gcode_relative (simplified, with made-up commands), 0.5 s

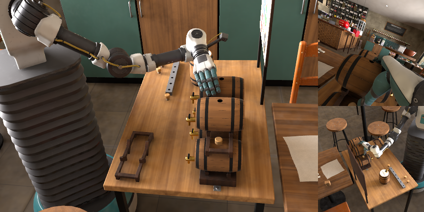R 517 -533 211, 1 -57 -82, -49 -72 50, 96, tips 17 -21 118, 21 115 118, 4 115 120, -13 116 117, -28 113 96. Base. Camera -51 -1364 918, 30 74 -60, 89 -44 -10

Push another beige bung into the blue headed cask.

G91 G1 X0.6 Y8.8 Z11.9
M100 (thumb) -1.2 0.1 0.5
